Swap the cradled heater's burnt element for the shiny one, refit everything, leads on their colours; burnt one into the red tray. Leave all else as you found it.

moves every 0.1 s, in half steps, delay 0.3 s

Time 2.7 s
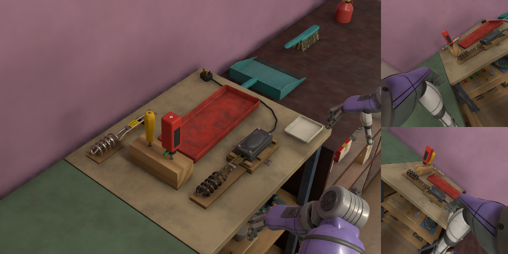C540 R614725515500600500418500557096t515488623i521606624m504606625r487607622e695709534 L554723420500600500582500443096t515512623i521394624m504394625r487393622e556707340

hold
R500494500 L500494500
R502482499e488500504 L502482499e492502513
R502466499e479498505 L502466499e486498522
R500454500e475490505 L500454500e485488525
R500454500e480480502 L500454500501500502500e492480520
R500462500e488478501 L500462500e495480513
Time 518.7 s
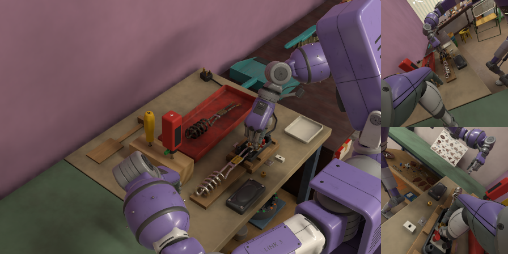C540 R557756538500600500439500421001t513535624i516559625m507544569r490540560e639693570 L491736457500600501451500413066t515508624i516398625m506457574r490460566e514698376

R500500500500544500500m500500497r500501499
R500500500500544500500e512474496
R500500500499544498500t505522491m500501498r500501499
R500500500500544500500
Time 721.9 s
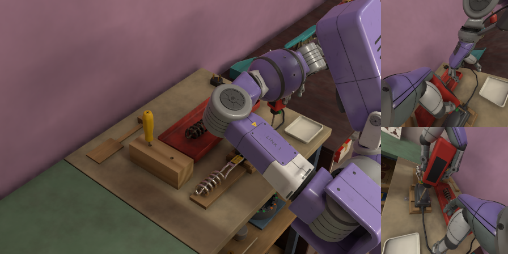C540 R580736574499600500402499482078t515500624i523594626m506594625r490540566e675698564 L568717545498600502542503409034t524477624i521426625m503430624r487443619e524673470

L501510502
Lt495445467
hold
Lt494445466m502516494
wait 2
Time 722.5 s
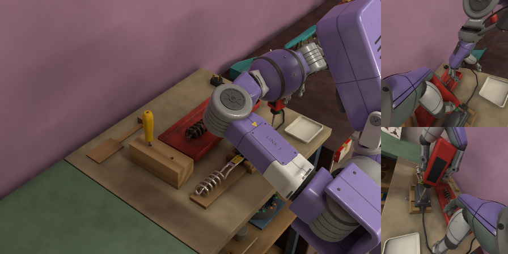C540 R580736574499600500402499482078t515500624i523594626m506594625r490540566e675698564 L568717546498600502542503409033t523476624i519426625m503429624r487443619e524673470

L499508503501496502500
L499506503501488502500t494445467i501538484r501488503
L499504503499484503500
L497504502499484503500
L497504502501484502500i499537485r501492502
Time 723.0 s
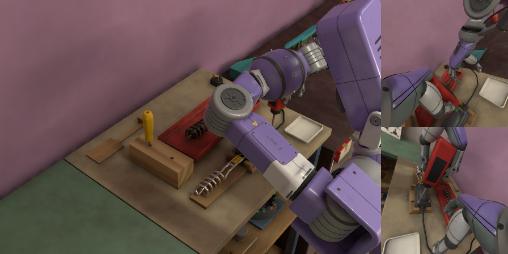C540 R580736574499600500402499482078t515500624i523594626m506594625r490540566e675698564 L569717546498600502545503411034t521477624i519426625m504429624r487442619e525672471

L497504502500484500500
L498504501500482500500t499446468m501520493r501496501
L498504501501482502500r502501500
L497504499501482502500t502447469r502505499
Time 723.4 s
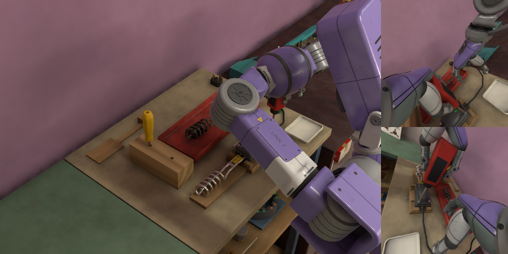C540 R580736574499600500402499482078t515500624i523594626m506594625r490540566e675698564 L569717546497600502558503418035t516476624i522427625m504427625r487438620e528671474

L497504499500482500500
L497502499498482501500i498535486
L497502499498484501500e516492509
L499502498t509446470i497533487m499522492
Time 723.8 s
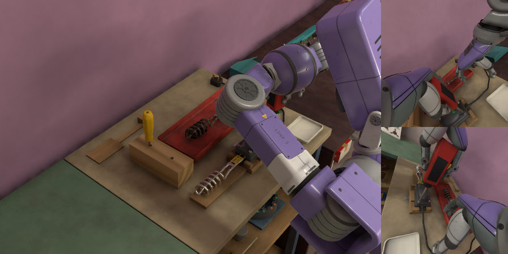C540 R580736574499600500402499482078t515500624i523594626m506594625r490540566e675698564 L569717546496600502569504428035t510476623i522427625m506425625r486435621e531670476

Lt510446470i495531488r502507498
hold
Lt512446469i494530488
L502502499499500498500
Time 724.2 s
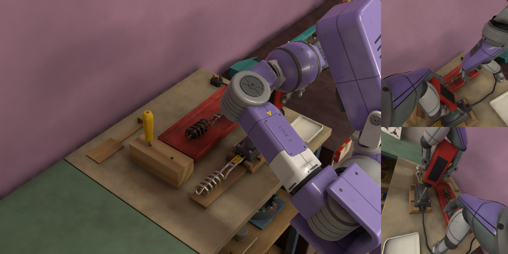C540 R580736574499600500402499482078t515500624i523594626m506594625r490540566e675698564 L568717547496600502577505437034t506476623i525430625m507425625r487434621e534669478

L501502502499494498500
L498500501497486499500t513446469r501508497
L498500501497482499500e517492507
L498500501499484498500t515446469i493531487r502509497
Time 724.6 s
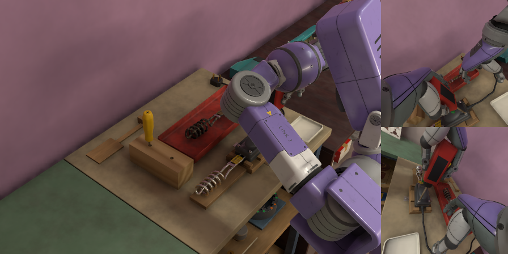C540 R580736574499600500402499482078t515500624i523594626m506594625r490540566e675698564 L568717546496600502578505437034t507476623i527430625m507425625r487434621e534669478

L500500500500490500500e512490504
Lt516445468r502509497e508490502
hold
hold
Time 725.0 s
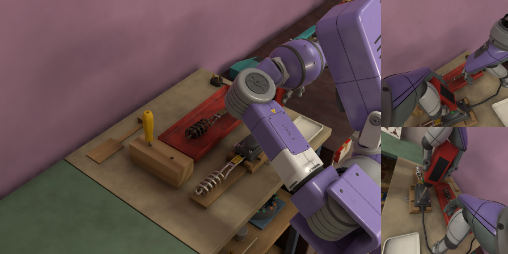C540 R580736574500600500402500482078t515500624i523594626m506594625r490540566e675698564 L568717547496600501584504446034t507476623i528430625m506425625r487434621e537668480

L498500501499496498500t517445468i490531487
L498498501499492498500
L500498500500500500500t517445467i492533486
L500498500500508500500r501505499
